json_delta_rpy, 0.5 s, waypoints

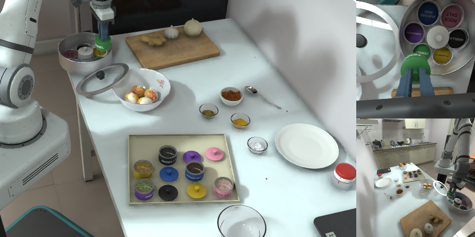R 563 129 132, 0 0 -100, 46 89 0, 12. Base. Camera -519 -874 1086, 63 39 -67, 57 -82 7

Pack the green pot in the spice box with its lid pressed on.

{"arm": {"position": {"x": 5.4, "y": 18.4, "z": -12.3}, "rotation": {"roll": 0.3, "pitch": -0.2, "yaw": 0.0}, "grip": 0.00}, "base": {"forward": -0.2, "left": 0.0, "turn_left": 0.0}}
